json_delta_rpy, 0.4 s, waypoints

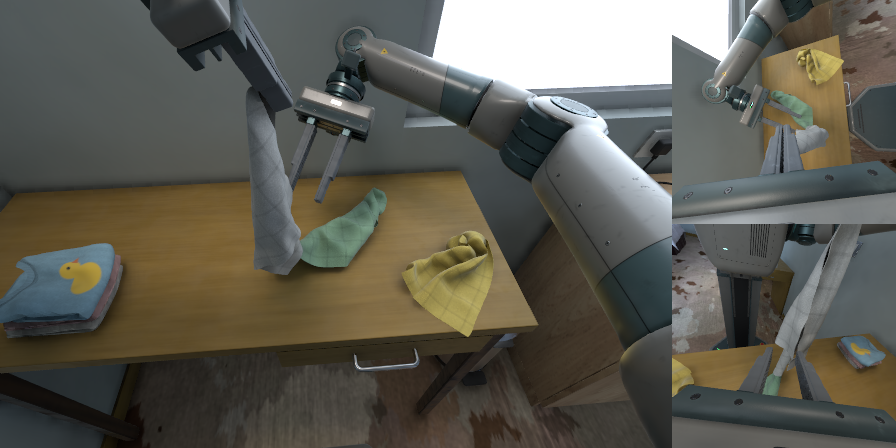R 544 13 1039, -73 42 -54, 41 90 13, 42. L 503 31 1229, 36 -31 -88, -93 -9 -35, 2. Base. Head -5 49. Camera 134 -6 1420, 65 -5 -75, -8 -100 0

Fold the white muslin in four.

{"right": {"position": {"x": -13.5, "y": 6.2, "z": -10.1}, "rotation": {"roll": 0.3, "pitch": -0.1, "yaw": 0.1}}, "left": {"position": {"x": 0.0, "y": 0.1, "z": 0.0}, "grip": 0.00}, "head": {"pan": -0.1, "tilt": 0.0}}
